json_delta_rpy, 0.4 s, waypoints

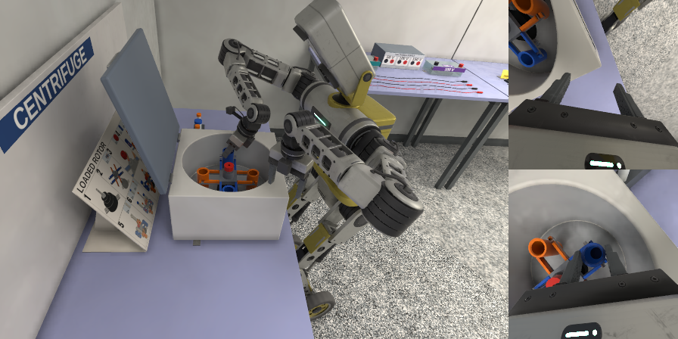R 365 -143 920, 34 -32 -89, -68 -73 0, 42. L 289 160 1002, 0 0 -100, -57 82 0, 80. Base. Camera 644 703 1585, -32 -70 -64, -94 34 10

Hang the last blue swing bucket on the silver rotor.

{"right": {"position": {"x": 0.1, "y": 0.0, "z": -26.0}, "grip": 0.31}, "left": {"position": {"x": -0.3, "y": -0.1, "z": 0.2}}, "base": {"forward": 0.1, "left": 0.0, "turn_left": 0.0}}
